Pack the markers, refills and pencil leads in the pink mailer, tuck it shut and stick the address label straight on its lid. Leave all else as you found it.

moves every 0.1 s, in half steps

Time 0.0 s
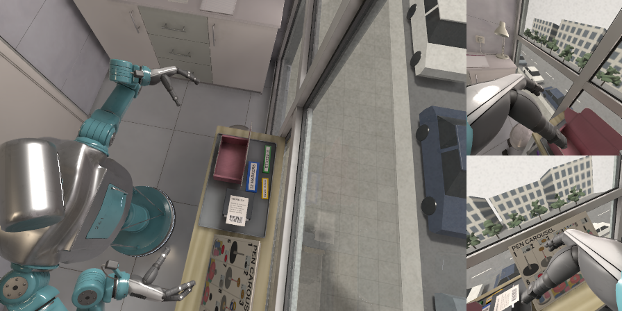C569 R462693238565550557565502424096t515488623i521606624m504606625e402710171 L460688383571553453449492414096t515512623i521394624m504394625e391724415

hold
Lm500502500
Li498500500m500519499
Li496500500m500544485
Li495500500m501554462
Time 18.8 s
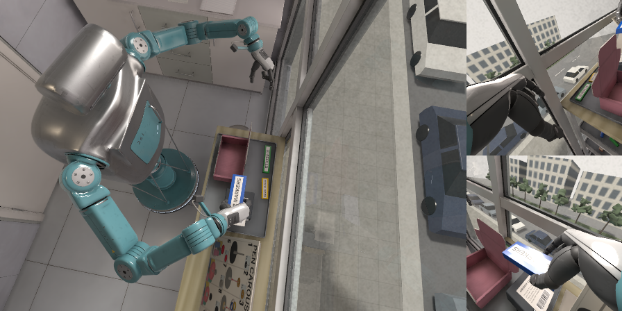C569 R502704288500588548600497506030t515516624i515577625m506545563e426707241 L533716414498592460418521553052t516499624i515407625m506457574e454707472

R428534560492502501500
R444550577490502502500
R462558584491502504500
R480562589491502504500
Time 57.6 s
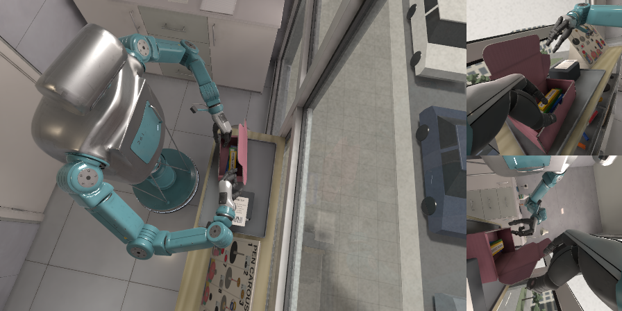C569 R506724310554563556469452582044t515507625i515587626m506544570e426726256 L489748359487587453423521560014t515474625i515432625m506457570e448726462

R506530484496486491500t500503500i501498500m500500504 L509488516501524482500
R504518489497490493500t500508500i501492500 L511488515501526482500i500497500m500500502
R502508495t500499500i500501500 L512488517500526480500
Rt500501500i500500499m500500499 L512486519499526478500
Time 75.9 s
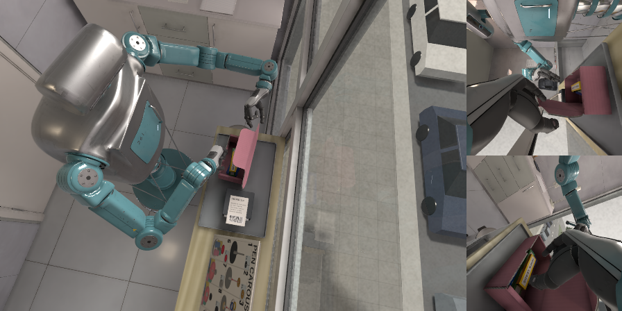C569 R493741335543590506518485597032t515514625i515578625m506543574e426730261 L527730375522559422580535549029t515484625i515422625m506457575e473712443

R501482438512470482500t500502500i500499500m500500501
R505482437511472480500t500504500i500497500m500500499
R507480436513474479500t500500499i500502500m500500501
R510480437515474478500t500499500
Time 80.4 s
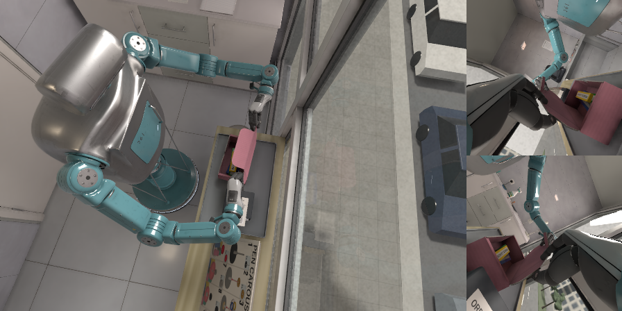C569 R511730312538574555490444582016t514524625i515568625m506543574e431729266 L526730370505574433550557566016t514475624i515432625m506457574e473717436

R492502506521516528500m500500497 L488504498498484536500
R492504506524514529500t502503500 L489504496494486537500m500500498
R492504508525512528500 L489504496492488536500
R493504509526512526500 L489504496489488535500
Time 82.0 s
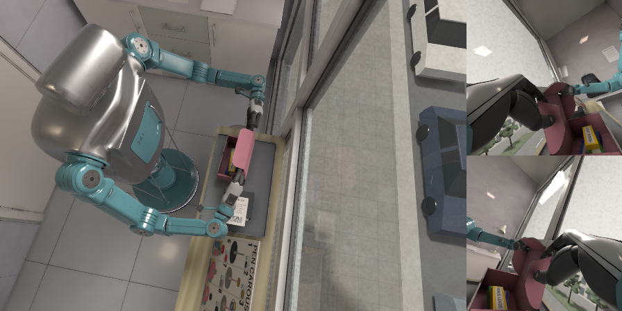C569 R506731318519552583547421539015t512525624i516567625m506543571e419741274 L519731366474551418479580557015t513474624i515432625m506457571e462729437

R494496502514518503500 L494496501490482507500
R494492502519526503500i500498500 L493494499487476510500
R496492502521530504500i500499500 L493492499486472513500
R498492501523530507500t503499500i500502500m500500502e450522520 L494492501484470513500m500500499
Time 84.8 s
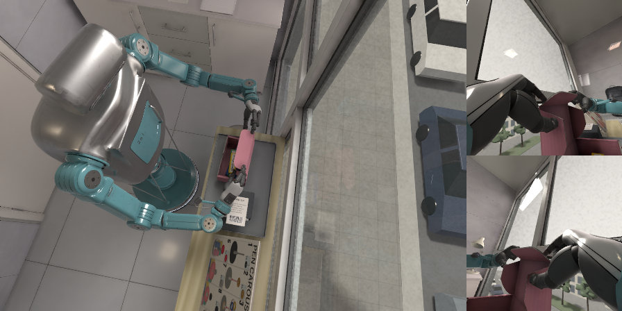C569 R508726321528534590555418514028t515516624i515576625m506543570e414744279 L519726363481534408458582539026t515482624i515424625m506457573e453736437

L499500498
R496504502497498497500t500503500 L493504499502500495500
R490508502492496492500i500498500 L486508497502500490500t501501500i500499500
R479516502487492490500m500500501 L474514496505502487500
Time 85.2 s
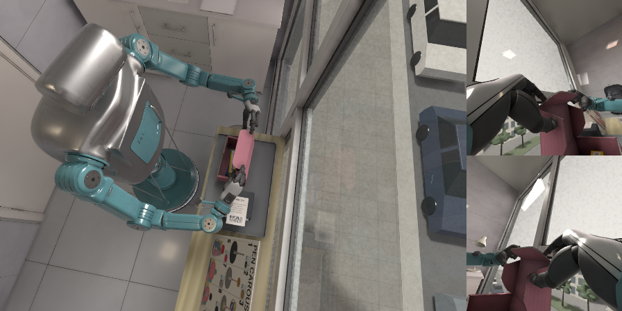C569 R507726321527536589553417517027t515518625i515576625m506543570e414744278 L517726363482536408461583540027t515482624i515424625m506457574e452736438

R474524505486490493500t500501500i500499500m500500504 L467522495510502487500t501500500i500501500
R475530507486490504500 L468530497515506495500t500497500i500503500m500500499
R480536509487490516500 L474534500518510507500m500500497
R486540508488490527500t500503500i500496500m500500499 L484538498521510519500
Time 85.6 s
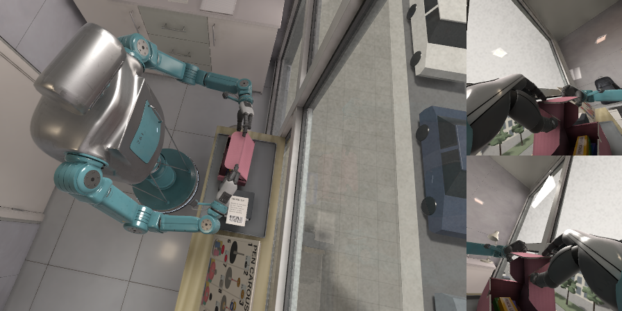C569 R501731322520544587552419529028t515518624i516579626m506543574e412744275 L511731363480545413466580549027t514481624i515422626m506457573e450737441

R494540507491490534500m500500498 L492540497523510527500m500500498
R498534505494492535500m500500497 L497534497522508530500t501499500m500500499
R499526503495494535500t500499500i500498500m500500502 L497526499518506527500t501501500i500501500m500500503
R501520502496496526500 L498520501513504520500
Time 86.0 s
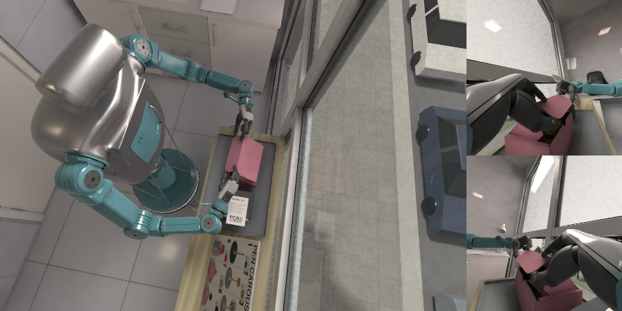C569 R499739323503551586568436536024t515521625i516575626m506543572e413742271 L508739363465551422455564562024t515480624i515426625m506457572e452735443

R501512502498498516500i499498500 L502512499508502514500t500501500
R500506500 L502504499503500507500
R500504500499500503500i499498499 L500502500
hold
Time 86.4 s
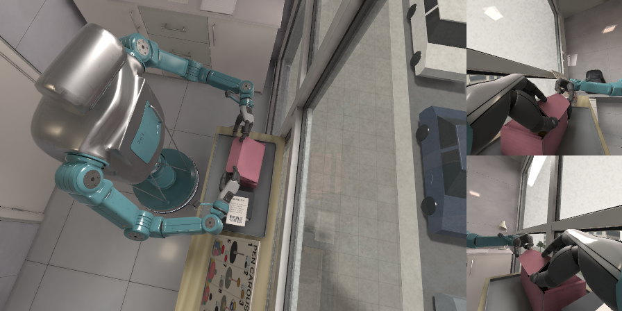C569 R499740323499552585572441537025t515519625i515575626m506543575e414741270 L508740363461552424452559565024t515481624i515426625m506457574e453734443

Ri499498499
Rt500499500i499499500
R499500498501500502500
R499498498503502503500t500497500i499502500
R497494499505502507500t500497500i499503500
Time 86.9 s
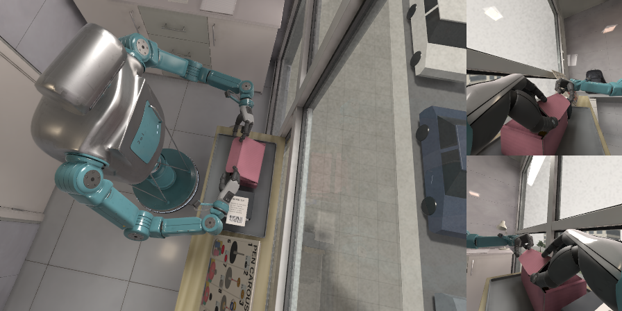C569 R499740323498551586572442537026t515518625i515575625m506543575e414741270 L508741363461552424452559565024t515481624i515426625m506457574e453734443

R497492497508504509500
R500492496509506516500t500496500i500504500
R507494495510508522500t500498500i500502500
R512496493510510528500t501496500i501504500 Li499500500
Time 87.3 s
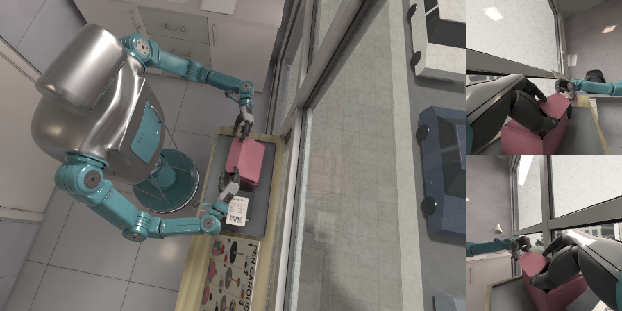C569 R499739322496546589580448530032t515514625i514579625m506543575e413741269 L508740363461551424452559565025t515481624i516425625m506457574e453734443

R515500494511512530500t501498500i501502500 Lt500501500i499499500
R511504495512514532500t500496500i500504500 L500500500501500502500
R507506497510514533500t500498500i500502500e489498485 L501498502500500504500t500503500i499497500
R506508498510514533500t500495500i500504500e488498483 L500494504499500507500t500503500i500496500
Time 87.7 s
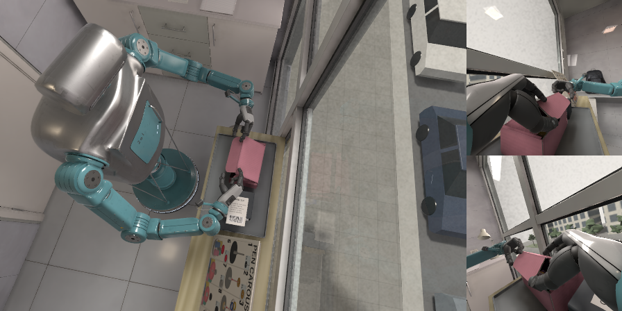C569 R501739321495537593592467518037t515511625i515583625m506543575e411741267 L508740363460551424451559565026t515482624i515424625m506457574e453734444

R506508498509514531500t500498500i500502500 L501492508498500512500i500496500e502494510
R506508499510516528500t500495500i500505500 L505492507500496520500t500504500i500496500e503492512
R507508501510520528500t500497500i500503500 L511494504500492526500t500503500i500498500
R506508504511520526500t500494500i500507500 L513496501502490530500t500504500i500498500
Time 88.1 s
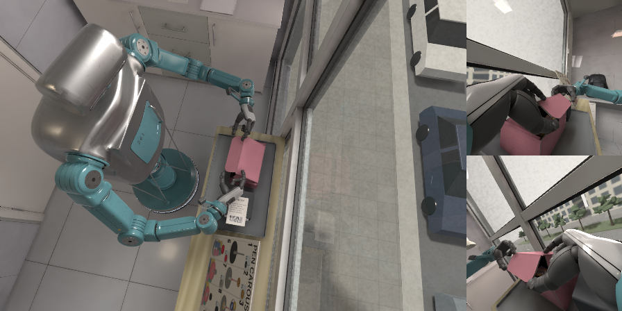C569 R503740321499529596599487505044t515507625i515588625m506543575e409741265 L509739364456545422442552563033t515486624i515419625m506457574e453733445

R506506504510522522500t500497500i500504500 L515500500505488531500
R508508503507522521500t500494500i500507500 L511504500505488533500t500504500i500497500
R508506503506522519500 L506506499506486534500t500502500
R504506505506518513500i499504500 L506508499506486534500t500504500i500496500
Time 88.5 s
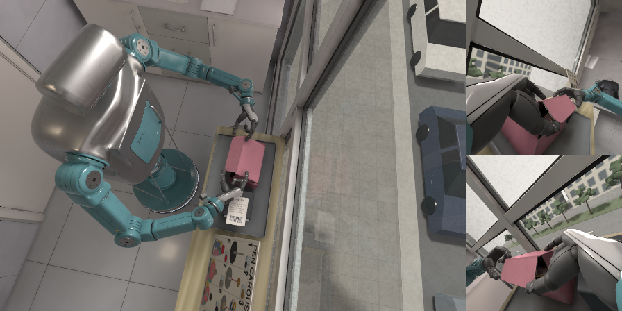C569 R504741322509525597600501491053t515501625i516596625m506543575e405741265 L511739364453538420428536559037t515489624i515417625m506457574e453732448

R503502503504512509500 L506510499505486533500t500502500
Ri499499500 L506510498505484531500t500505500i500494500
Ri499498500 L507508495504480529500t500503500i500497500
Ri499497500 L506506493503478527500t500506500i500494499
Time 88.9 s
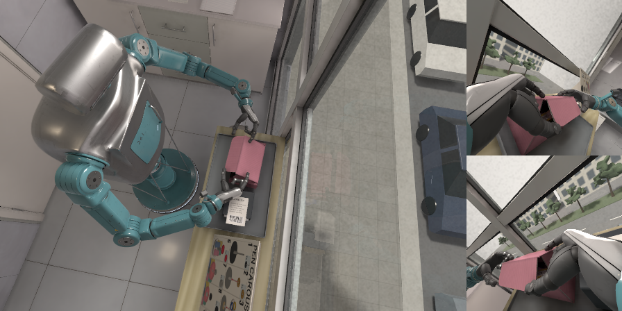C569 R505741322515523596598507483056t515500625i515597625m506543575e404742265 L513740364455529415414513549045t515494624i515410626m506457574e451732451

L504506494502478525500t500504500e491492524
Ri500497500 L504506494502478521500t500506500i500493500
L504506494502478519500t500504500i500497500
Rt500502500i500497500m500500498 L504504494502482514500i500500501
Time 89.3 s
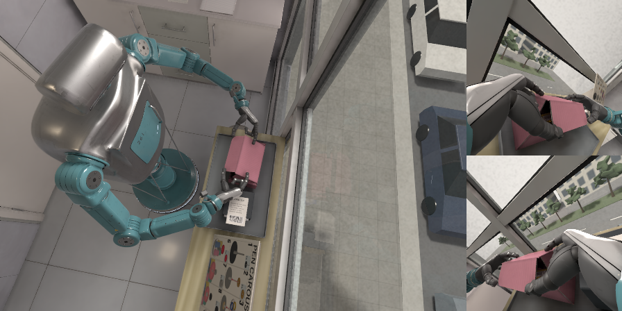C569 R505741322514523596598507484055t515500625i515595625m506543575e404742265 L514741362465524409406497535054t515500624i515404625m506457574e449730455

Rm500500497 L502502495501488508500i500502500
Rt500503500i500497501 L501502497500494504500i500502500
Rm500500498
Rt500501500i500498500 L500500500i499502500
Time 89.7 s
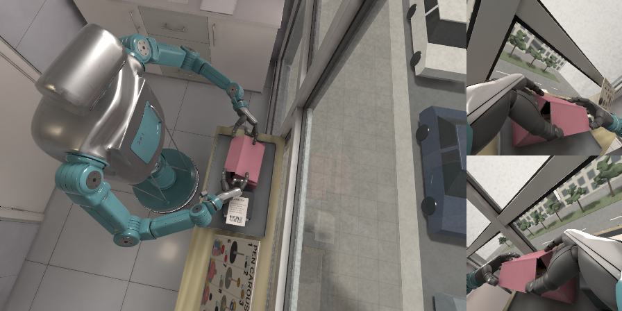C569 R505741322515523596598507484052t516502625i515594626m506543571e404742265 L515741361470522407405493530054t515500624i516405625m506457574e449729457

Rt499500500i500499500
R499502503500502500500
R499502503497504499500t499499500m500500501 L500500500504498498500
R500500504493508499500 L499500498507494497500
R501500506488514498500 L500500496510486493500
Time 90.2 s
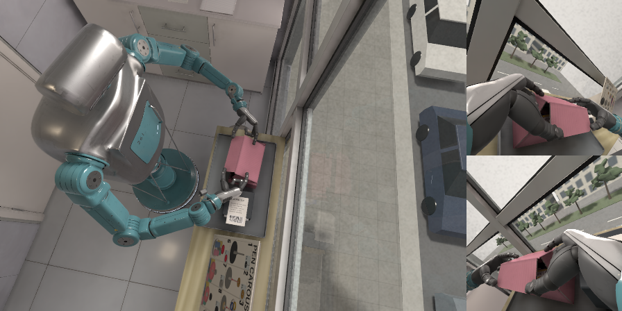C569 R505741323518525595598506480053t515501625i516594626m506543572e403742265 L515741361472525407404494528054t515500624i515406625m506457574e449728458

R501500506485518496500t500502500i499498500 L499500494512482488500t500498500i500502500
R502498506482518493500t500507501i499494501m500500499 L499500494513484485500t500496501i500505501m500500499
R504500505483516492500t500511501i500491501m500500497 L500500496511486484500t500492501i500509501m500500497
R505502502484510489500i501491501 L502502495507490482500t500488501i500512501
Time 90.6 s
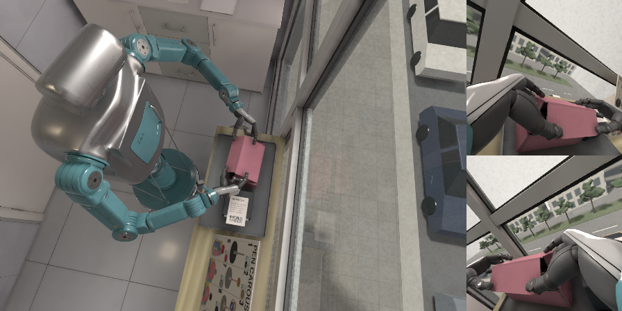C569 R506742324529534589595499469048t516504625i515590626m506543571e401745270 L515742360484534407401500517050t515498625i515410626m506457574e450725462

R504504500485506487500t500507500i501493500m500500497 L503504497505494482500m500500497
R504506500487504486500t500505500i500495500m500500497 L503504497505496482500t500493500i500507500m500500497
R504504500488504488500t500505499i500495499m500500497 L504506498505498482500t500495499i500506499m500500497
R504504500488504488500t500506499i500495499m500500497 L506506498506496484500t500495499i500506499m500500497
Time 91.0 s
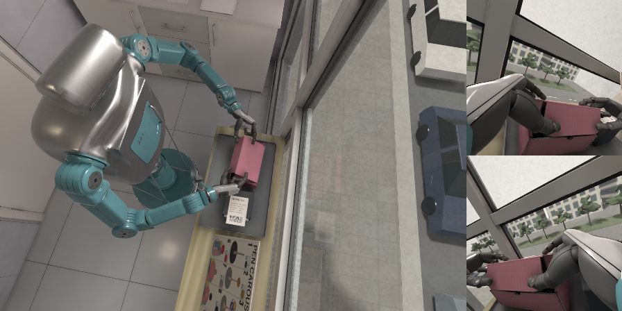C569 R507743324537540584593486465037t516511625i516583626m506543567e399746273 L516743359494540409402514513035t516488625i515419626m506456569e447728460

R504504500488504488500t500508499i500493499m500500497 L506506498504496485500t500492499i501509499m500500497
R504504500489504490500t500511499i500491499 L504504498505496487500t499491499i500509499m500500497
R506504499490504491500i500491499m500501498 L506504498505496487500t500492499m500500497
R506504498490504491500t499506499i499494499 L506504498503496488500t500495499
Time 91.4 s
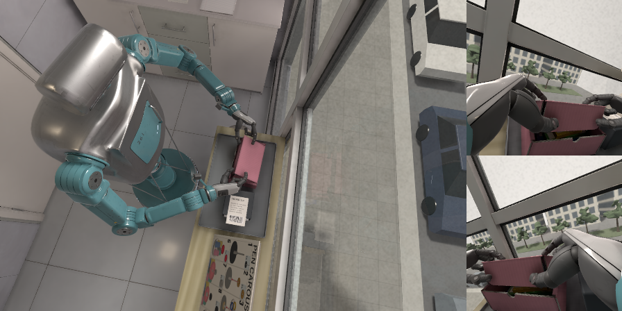C569 R509743324543544579590476464027t516518624i516576625m506544564e398747275 L517743359501544410404524511027t515482624i516425625m506456565e445731457

R504502498492504491500t499505499i499495499 L504502500504496489500t500498500i500503500m500499499
R504502498493502494500t499503500i499497500m500500501 L503502501503496492500t499500500i499500500m500499501
R504502498497502497500t500502500i500499500m500500503 Lt500501500i500499500m500500503
Rt500501500i500501500m500500504 L502502499i500498500m500501504
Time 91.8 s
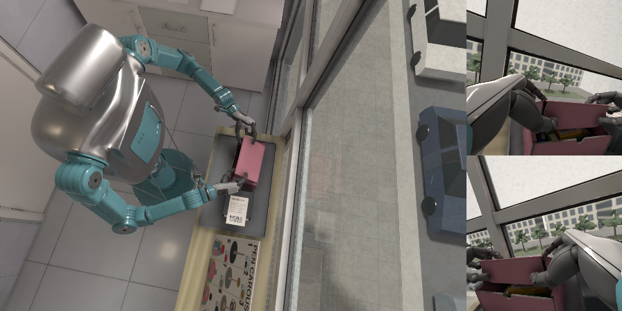C569 R509744323547545576588470464025t516519624i515574625m506544564e398748276 L518744359505545411405530509026t515482624i515425625m506456566e443734456

Rm500500504 L502502499499500498500t500499500i500501500m500501504
R500502500t499500500m500499504 Lm500500503
Rm500499504 Lm500500503
Rm500500502 Li500501500
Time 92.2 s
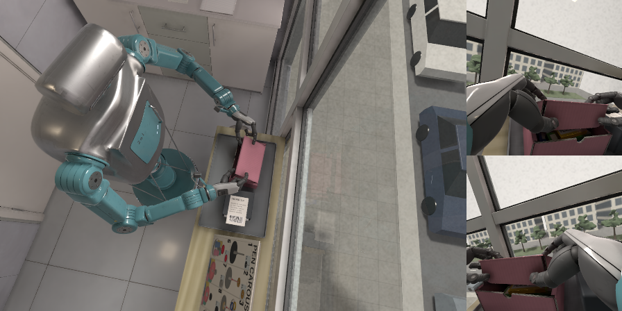C569 R509744323547545576588470464026t517518624i516576625m506543570e398748276 L518744359506545411405531509027t516483624i515425625m506457570e443734456

R500504500498500501500t500501500m500501499 L500502500503500501500t500499500m500500499
R500506500496498500500t500499500i500501500m500501497 L499504498504500500500t500501500i500499500
R498510501490498502500i500502500 L497510499509500496500i500498500
R496516500487498506500i500501500m500500499 L496516500512500497500i500499500
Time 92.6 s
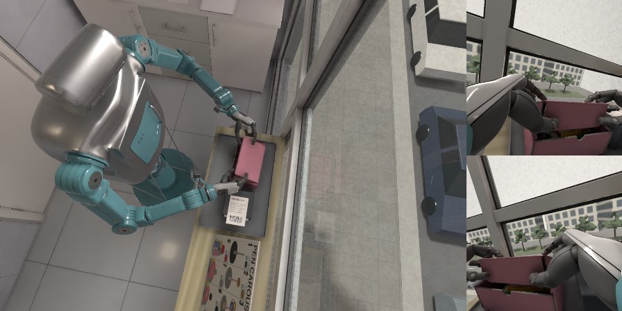C569 R509745323546548575589469466029t517517625i516578625m506544568e398747276 L518745359506548412406531510029t516484624i516424625m506457570e442734455

R492516501488498512500 L490516502518502505500
R488514503489496520500t500498500i500502500 L486514504522504515500t500502500i500498500
R488510503490494526500i499502500 L486510504522506516500t500502500i500498500
R488512503488492527500 L488512503522506516500i500499500
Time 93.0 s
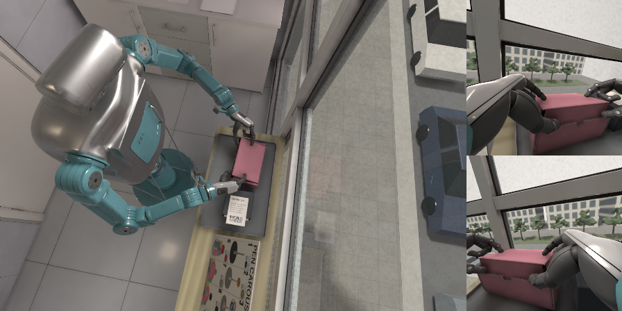C569 R507748323537560571593478471033t517515625i516581625m506544568e400747275 L515748360500560420404522517033t516486624i516420626m506457569e444733456

R490514502487494521500 L492514501521506513500
R494516502487496516500 L496516502517504510500
R498516501491498510500i500497500 L498514501511502506500
R500512500494498507500 L500510500508500503500
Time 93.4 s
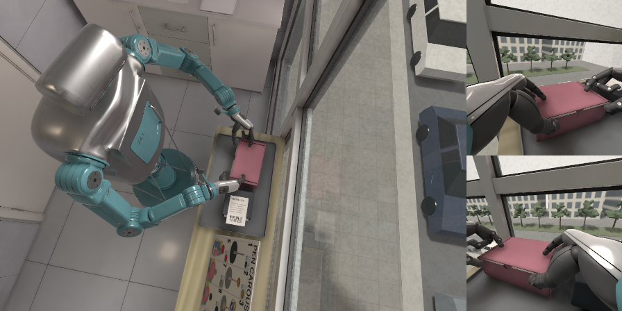C569 R505752324527569567596487475034t517514625i516582625m506544568e404746274 L514752360493569428403513522034t516487624i516419626m506457569e447731456

Ri500496500 Li499501500
Ri499496500
Ri499495500 Li499501500
hold
R500502500 L500500500i499502499
R496488500497498499500i499494499 L496486502
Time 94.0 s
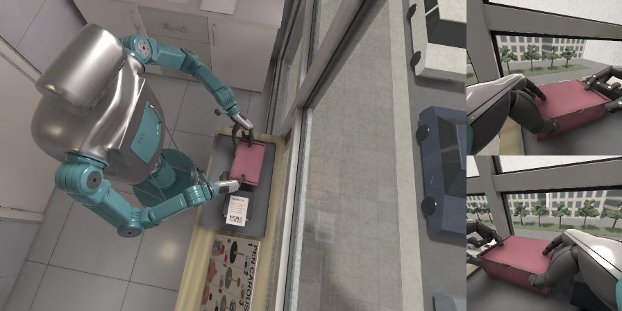C569 R505752324526571566596487476034t517514625i516582625m506544568e404745273 L514752360493570429403512522033t516487624i516420626m506457569e447731455

R492472497492494497500t500496500i499498500m500500501 L492468506t500503500i499498500m500500501e506486515
R494464492487488490500t499494500i499504500m500499504 L485448515t500508500i500490500m500500503
R497466484481482486500i500507501m500499505 L479440527t500513500i500485500m500500503
R499470477478478485500i500505500m500500504 L478440536t500516500i501485500m500500503
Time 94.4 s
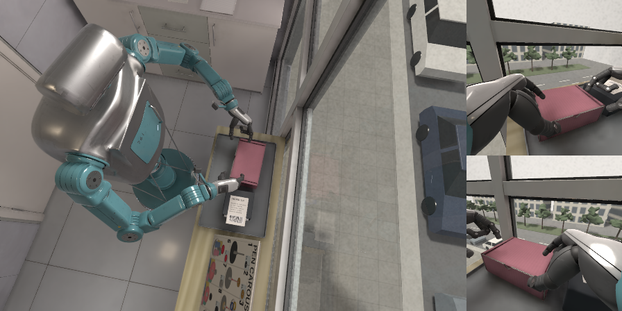C569 R504746321525575561597480485038t516509625i515582625m506543571e406743268 L511743363493571430403512522045t515494625i515412625m506457572e448727460

R500472474476478484500t499499500m500500503 L478446540i500489500
R501478471475478483500 L480454539
R500480470475476483500 L484462533m500500501
R501482467477476482500 L488470527
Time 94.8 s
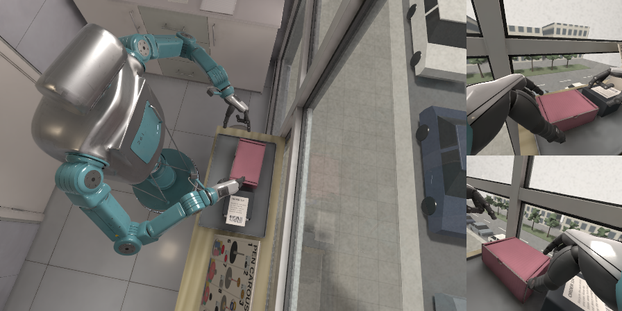C569 R503741315525583551594467506041t515508625i515585625m506543574e408736257 L506732371493571430403512522062t515506624i515401625m506457574e446721469

R501482467476478480500 L491478519
R501486467476478480500 L496488511
R500486465476478480500
R501488462476478480500
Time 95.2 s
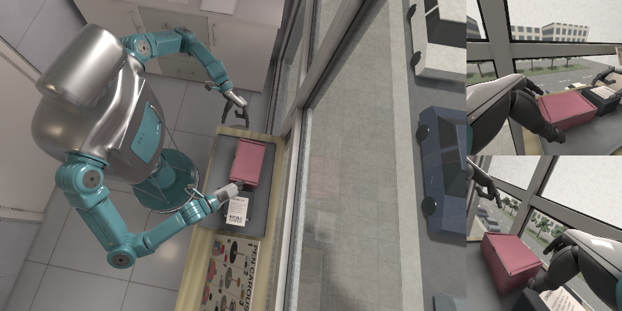C569 R504738307530587540586457528041t515508625i515585625m506543574e408728248 L505729374493571430403512522062t515506624i515401625m506457574e445718472

R499490463476478480500
R499492463476480480500
R501494462476480480500
R501496462475480478500
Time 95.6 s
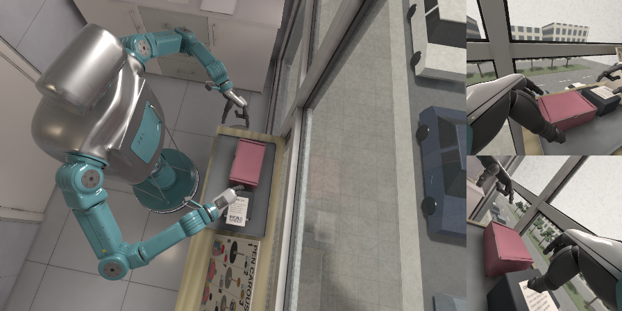C569 R504736299538588529573452549041t515508625i515585625m506543574e406720241 L505729374493571429403512522062t515506624i515401625m506457574e445718472

R501496462477480477500
R499498463477480477500
R500500465477480477500
R498502466476480475500
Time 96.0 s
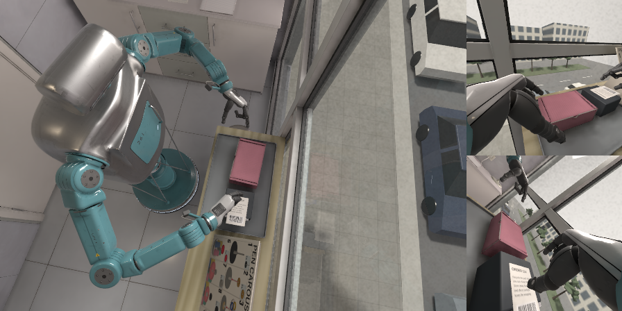C569 R505735291549584521556451567041t515508625i515585625m506543574e403715236 L505729374493570429403512522062t515506624i515401625m506457574e445718472

R498502466476480475500
R499504468476480475500
R501504467476482475500
R500508470477482477500
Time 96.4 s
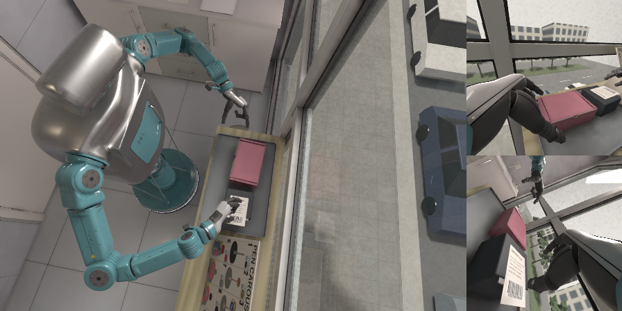C569 R505736284561577515537455581041t515508625i515585625m506543574e401714235 L505729374493570429403512522062t515506624i515401625m506457574e445718472

R500508474479484476500
R499510478482486479500
R501512482484488483500
R500518489487490486500
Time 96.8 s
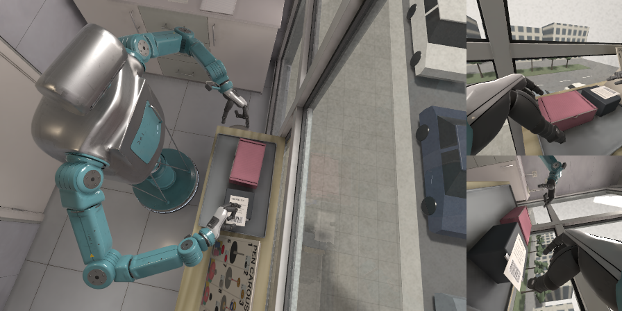C569 R505738279571569512521462590041t515508625i515585625m506543574e399716236 L505729374493571429403512522062t515506624i515401625m506457574e445718472

R499520494492494491500
R499514498
hold
R500502500
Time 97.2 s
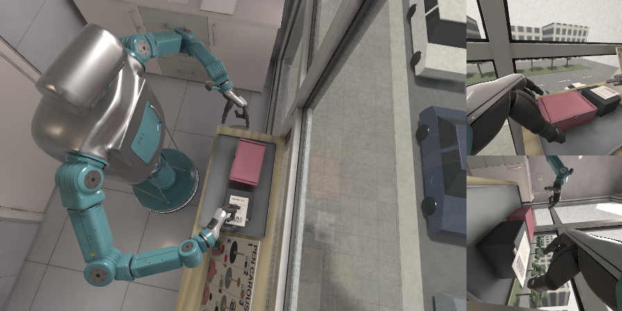C569 R505740278574567511518465592041t515508625i515585625m506543574e398718237 L505729374493571429403512522062t515506624i515401625m506457574e445718472

hold
hold
R500504500
R500510500
R500520500
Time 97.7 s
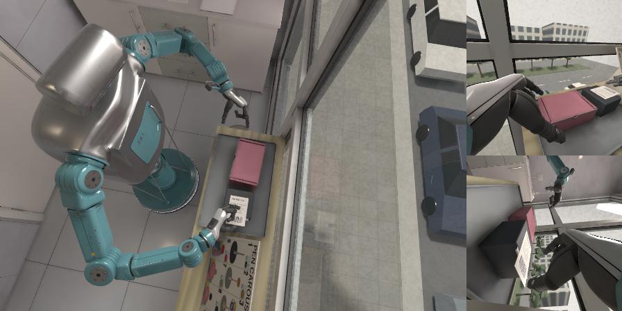C569 R505742278574567511518465592041t515508625i515585625m506543574e398718238 L505729374493571429403512522062t515506624i515401625m506457574e445718472

R501528502
R502532504
R502528504
R501522506
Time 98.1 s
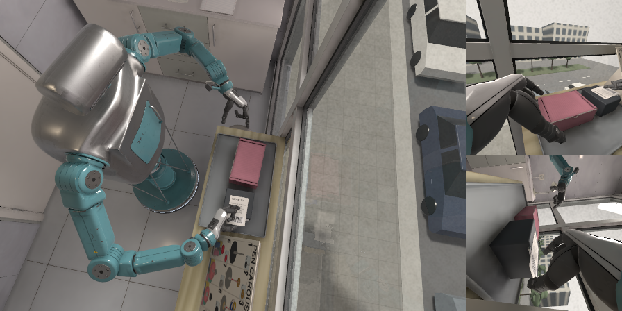C569 R505748278573567512518465592041t515508625i515585625m506543574e398722240 L505729374493571429403512522062t515506624i515401625m506457574e445718472

R501518508
R503512512
R504504514t500502500i500497500
R502494510t500504500i500495500
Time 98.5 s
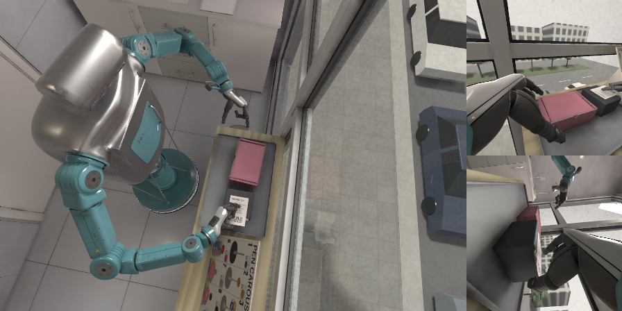C569 R506750281573567511518465592039t515509625i515583625m506543574e399723241 L505729374493571429403512522062t515506624i515401625m506457574e445718472

R500488504t500504500i500495500
R500484500t500498500i500495500e500488491
R499482498502500499500t500497500i500495500e500488491
R499482498502502499500i500495500
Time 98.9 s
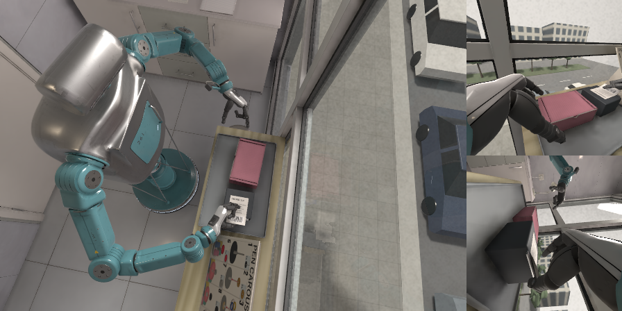C569 R506746281574567512518464592036t515509625i515577625m506543574e399721240 L505729374493571429403512522062t515506624i515401625m506457574e445718472

R498484496503502501500i500495500
R499490494507504501500i500495500
R500496489509508500500i500495500
R500500489509510500500i500495500
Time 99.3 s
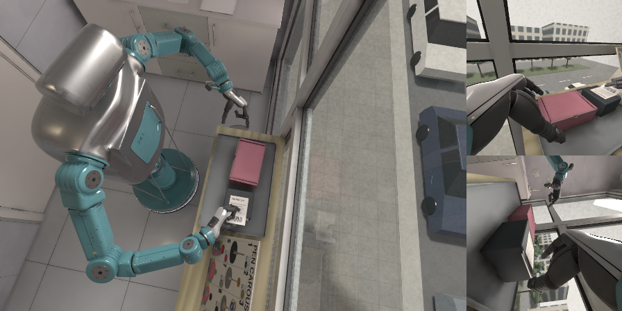C569 R506745279574567512522460589034t515508625i515571625m506543574e398721239 L505729374493571429403512522062t515506624i515401625m506457574e445718472

R498498490509510500500i500495500
Ri500495500
R499500498503502501500i500495500
Ri500495500
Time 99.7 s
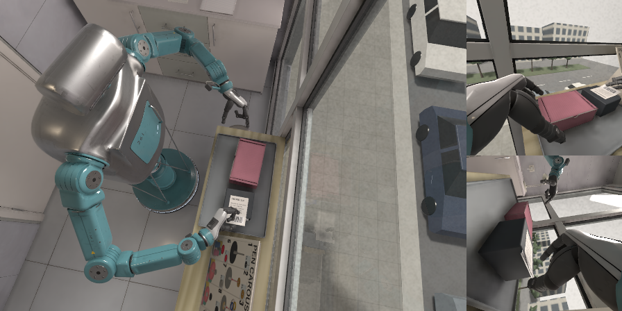C569 R505744278574567511525457587031t515508625i515565626m506543574e396721239 L505729374493571429403512522062t515506624i515401625m506457574e445718472

R500502500i500495500
Ri501495500
Ri501494500
Ri501494500
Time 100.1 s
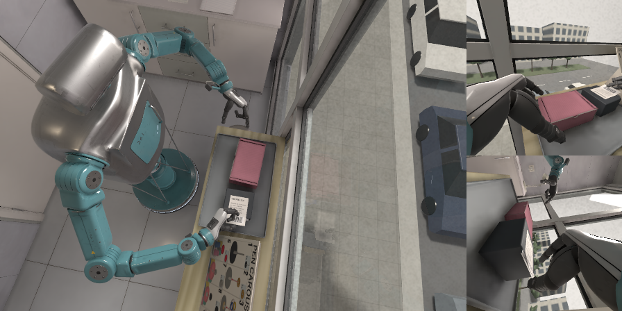C569 R505745278574567511525457587027t515508625i516558626m506543574e396721239 L505729374493571429403512522062t515506624i515401625m506457574e445718472

Ri500494500
Ri500494500
Rt500504500i500497500
Rt500509500i501494498m500500499
